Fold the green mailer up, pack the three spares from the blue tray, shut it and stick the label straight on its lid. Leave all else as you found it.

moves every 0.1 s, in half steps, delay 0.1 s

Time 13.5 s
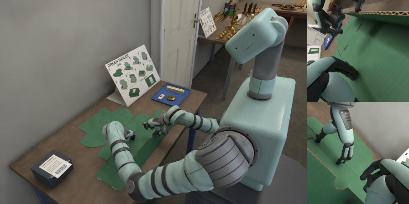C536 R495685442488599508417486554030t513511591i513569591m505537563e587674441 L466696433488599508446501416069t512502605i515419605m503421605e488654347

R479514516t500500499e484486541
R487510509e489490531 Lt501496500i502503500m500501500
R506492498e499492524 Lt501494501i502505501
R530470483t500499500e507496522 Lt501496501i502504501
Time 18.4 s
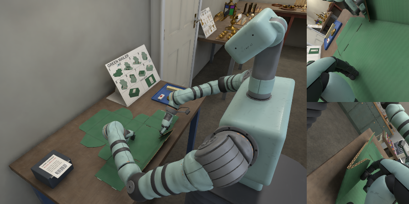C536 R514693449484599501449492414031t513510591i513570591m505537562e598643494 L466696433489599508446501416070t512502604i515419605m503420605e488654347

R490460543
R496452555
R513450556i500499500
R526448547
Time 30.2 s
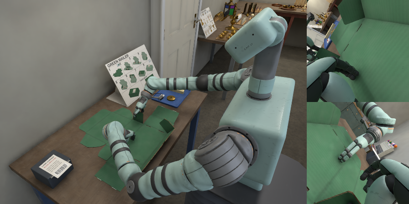C536 R476684472473595487453475415031t513509591i513569591m505537562e567637486 L466696433489599509446501416070t512502604i515419605m503420605e488654346

R470512450t500501500
R473522455
R478528462
R483532470
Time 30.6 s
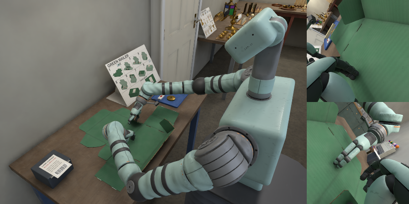C536 R470687462473595487453475415031t513509591i513569591m505537562e561638481 L466696433489599509446501416070t512502604i515419605m503420605e488654346

R489532479
R492528488
R496518493
R501490502
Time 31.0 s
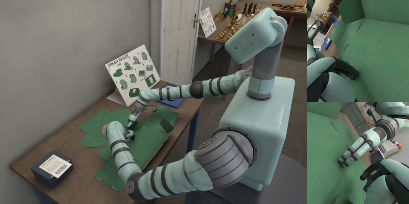C536 R467694458473595486453475415030t513510591i513569591m505537562e558641475 L466696433489599508446501416070t512502604i515419605m503420605e488654346

R509462513
R518446527t499499500
R522442538 L499510496
R527440545e530472545 L497490488
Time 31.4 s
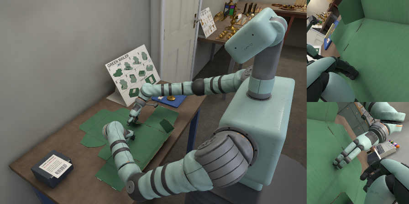C536 R470686462472595487453475415031t513509591i513569591m505537562e561639479 L466696433489599508446501416070t512502604i515419605m503420605e488654346

R535440542502500499500 L496464479
R555448507512502490500 L496428472t500501500i501500500m500499500
R577458468522504483500t501500500 L499410462t500501500
R579470448523504480500 L509420451
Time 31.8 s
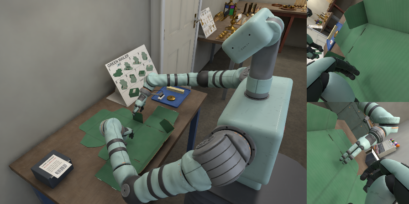C536 R479675467477597494451483415031t512509591i513569591m505537562e570633490 L465686429488599508446500416069t513502604i517420605m503419605e485652342

R564484444521504481500 L519440442502500499500
R529508443513502487500 L532466429504500495500e507508431
R498530439504500492500 L542488415504500495500e522518416
R483540437502500496500 L547496412504500495500e528516408
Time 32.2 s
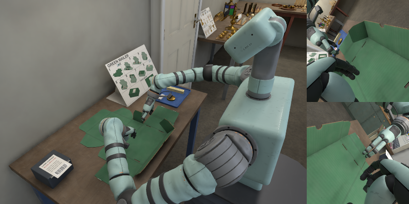C536 R490674456488599507448499415031t513509591i513569591m505537562e575627496 L470675415489599510446503416070t512502604i517419605m503419605e483650329

R477546436 L551498409504498495500e534512406
R477548436 L553498410504498495500e540508407
R478548440 L556500411e547504407
R484546453 L554510414502500496500
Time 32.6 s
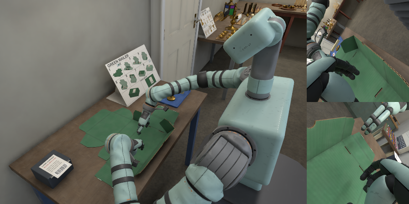C536 R485685442489599508448501415031t513509591i513569591m505537562e567633489 L481675396491599513447507416070t512502604i517419605m503419605e490653308

R488548467 L552524423
R495548482 L548540435
R501544494 L542550451
R503526501 L528552470500500500500e558522479
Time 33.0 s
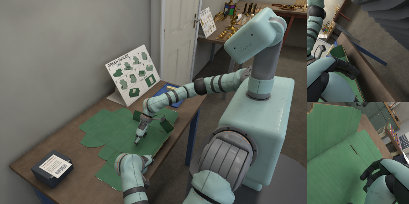C536 R482696436489599508448501415031t513509591i513569591m505537562e563639482 L491682380492599515447508416070t512502604i517419605m503419605e504654291

R503508501 L517546486e543524496
L508526495
hold
hold
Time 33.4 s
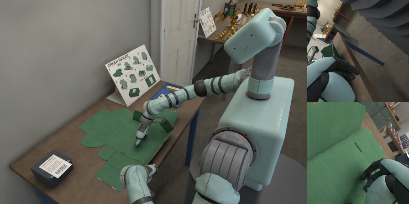C536 R482698436489599508448501415031t513509591i513569591m505537562e564641480 L494690377493599515447509416070t512502604i517419605m503419605e513658287

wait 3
R504496502 L504496502
L504494502
hold
hold
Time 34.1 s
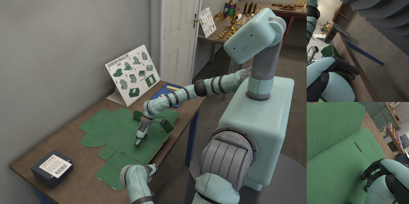C536 R482698436489599508448501415031t513509591i513569591m505537562e564641481 L495690377493599515447509416070t512502604i517419605m503419605e513658287

hold
Lm500501500
Lt500502500i499497500m500512498
Lt500505500i497494500m501533485
Lt500507499i496493499m501539470
Lt500506499m501529461
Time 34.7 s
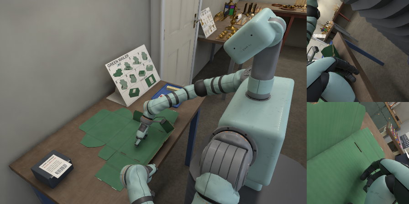C536 R482698436489599508448501415031t513509591i513569591m505537562e564641481 L495690377493599515447509416067t512505604i516416605m504434602e513658287

Li498498499
hold
hold
hold
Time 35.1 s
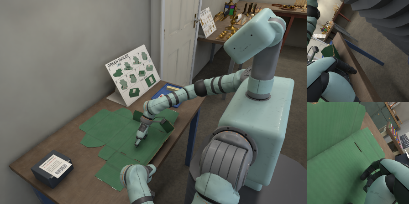C536 R482698436489599508448501415031t513509591i513569591m505537562e564641481 L495690377493599515447509416060t512510603i513412604m505463564e513658287

R504502499 L487516506t501495501i500505501
R503508498498500501500 L473534513t501491500i500510495
R502512499 L468536514t500489495i499512491
R501512502 L470528513500500500500t500487489i500509488
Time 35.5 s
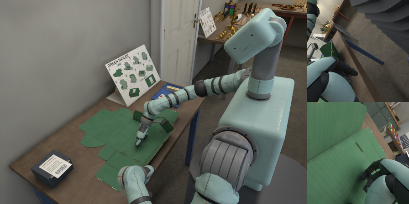C536 R483699436488599507448500415031t513509591i513569591m505537562e564642480 L492694379493599515447509416052t513506604i513419606m505463563e512659290

R503514501 L468514509t500489490i500504493
L464502507t499489498i501507499m501500498
Ri500501501 L454484514t500482497i502517495m501500497e469496523
L448472522t502474493i504525489e460492531
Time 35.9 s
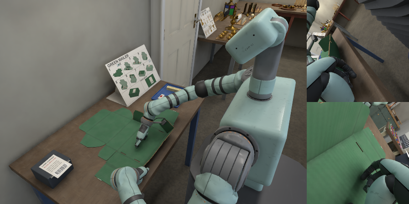C536 R483699436488599507447500415031t513509591i513569591m505537562e564642480 L484698381493599515447509416032t513491595i513430595m505463562e509660294

L451472535t502476491i503521489m500500497e456492539
L455478544t499513498i498486501m500500502
L468482550t498521501
L482484553
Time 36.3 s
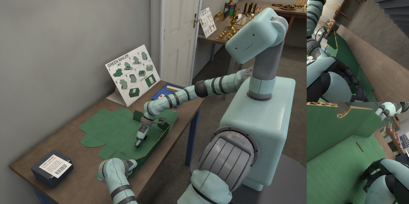C536 R483699436488599507447500415031t513509591i513569591m505537562e564642480 L474693388493599515447509416001t514470589i516450587m505463559e500658302

Rt500501500 L496486555i499490500m500500502
L507488555t500503500i499494500m500500501
Ri500501502 L518492550
L529498543i499497500
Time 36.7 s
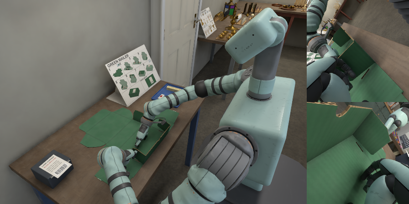C536 R483699436488599507448500415031t513509591i513569591m505537562e564642480 L472690399493599515447509416031t512490591i513430592m506463563e494658312

L536500536i500499499e510516527
L540500529i500500499e516516521
Ri500501502 L541504519i500501499
L540506510i500501500
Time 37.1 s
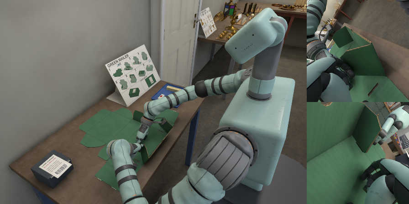C536 R483699436488599507448500415031t513510591i513569591m505537562e564642480 L479691408493599515447509416032t512491591i512428591m506463563e496661318

L537506505i500501500
L529506500i500501501
L521506498
L511502498i500501500
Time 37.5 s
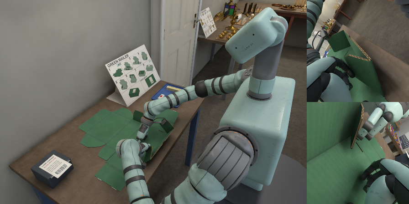C536 R483699436488599507448499415031t513510591i513569591m505537562e564642480 L487692409493599515447509416031t512491591i513430591m506463563e499663317

Rt500500501 L489486498i500501500
L468468495
L452456486
L448452472
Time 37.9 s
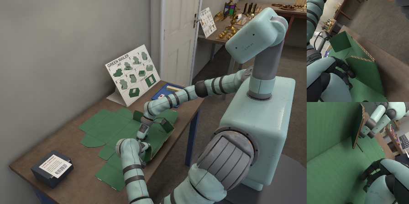C536 R483699436488599507448499415031t513510591i513569591m505537562e564642480 L485690408493599515447509416031t513491591i513431591m506463563e497662317

L459450460e474472472
L474450453e481474464
Rt500499500i500502502 L490450459e484474465
L492456467502500499500
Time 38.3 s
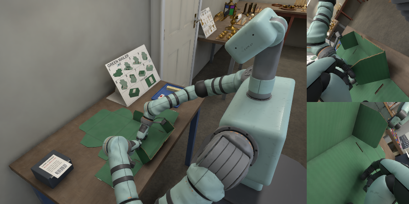C536 R483699436488599507448500415031t513509591i513569591m505537562e564642480 L476679400493599515447509416031t513491591i513431591m506463563e491655311

L459476467509502496500
L422496461517504493500
L408512458519504492500
L412526460517502493500e501504509
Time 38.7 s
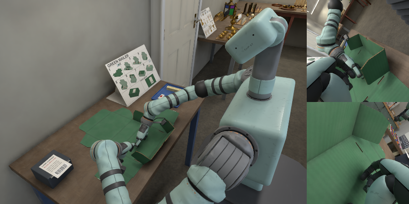C536 R483699436488599507448499415031t513509591i513569591m505537562e564642480 L468674393495597522446516417031t513491591i513431591m506463563e490652305

L424548468511502495500
Rt500501500 L440568475
Ri499503502 L457574482501500502500
L473568489
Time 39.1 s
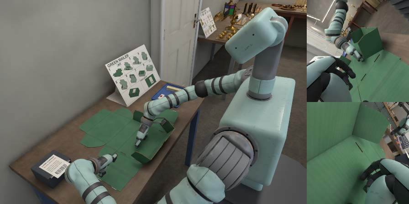C536 R483699436488599507448499415031t513509591i513569591m505537562e564642480 L451684385500595531445526420031t513491591i513431591m506463563e490653308

Ri499504502 L488542496
hold
L500500500
hold
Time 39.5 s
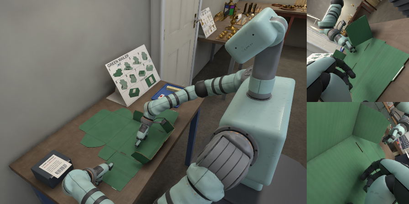C536 R483699436488599507448499415031t513509591i513569591m505537562e564642480 L447693384500595532445526420031t513491591i513431591m506463563e491655312

hold
hold
L498498501
hold
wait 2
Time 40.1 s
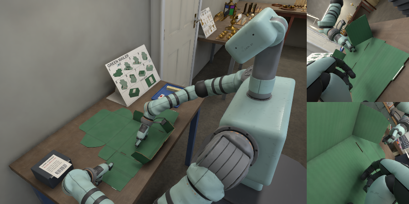C536 R483699436488599507448499415031t513510591i513569591m505537562e564642480 L447693384499595531445526420031t513491591i513431591m506463563e491655312

L501512502
L504526502
L505524504
L504516507
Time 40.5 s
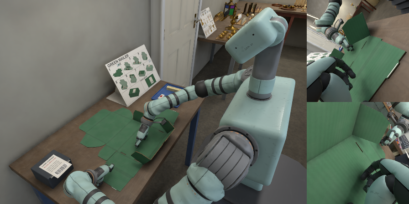C536 R483699436488599507448499415031t513510591i513569591m505537562e564642480 L447697384499595531445526420031t513491591i513431591m506463563e491656313

Rt501500500i500504501 L507508510
L509504513
L507502510499500498500
Rt501499500 L503500505
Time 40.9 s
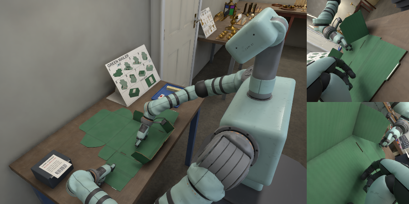C536 R483699436488599507448500415031t513510591i513570591m505537562e564642480 L448698386499595531446525420032t512491591i513431591m506463563e492657314

L503496505
L503488505t500499499
Ri499504502 L503478505
L503472505t500498499
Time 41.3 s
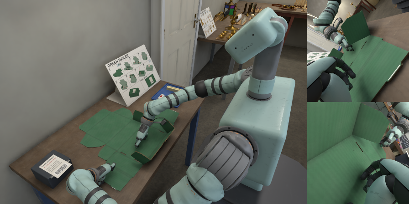C536 R483699436488599507448500415031t513509591i513569591m505537562e564642480 L449697386499595530446525420032t512492591i513431591m506463563e492656314

L505470508t500497499
L507468510
L508466512
L510466515
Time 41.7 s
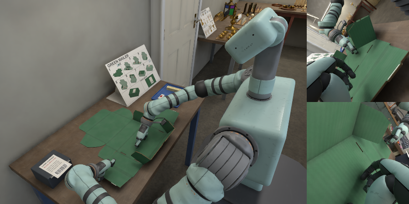C536 R483699436488599507448500415031t513509591i513569591m505537562e564642480 L449690387499595530446525420032t512492591i513431591m506463563e490655312

L511470517500500500500
L509480513t501497499
L498510497
L487540477t501497499
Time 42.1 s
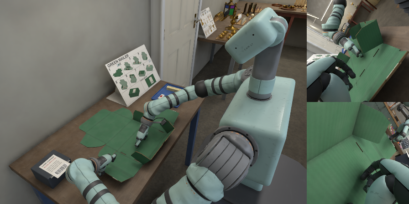C536 R483699436488599507448500415031t513509591i513569591m505537562e564642480 L450686389499595530446525420031t513491591i513431591m506463563e489653311

L486552475
Ri499505503 L491548482t500500499
L497534492t500502500
L503520505
